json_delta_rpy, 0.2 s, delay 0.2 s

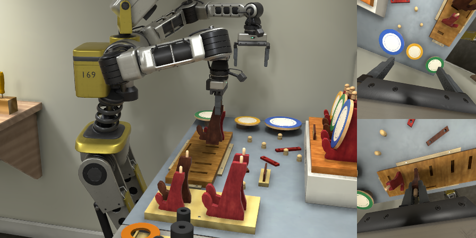R 365 36 163, 0 0 -100, -20 -98 0, 11. L 500 280 291, 0 0 -100, -100 0 0, 110. Base. Camera 296 -1525 640, -5 95 -31, 100 5 0

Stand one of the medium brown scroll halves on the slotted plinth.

{"right": {"position": {"x": -0.3, "y": 0.1, "z": -7.5}, "grip": 0.00}}
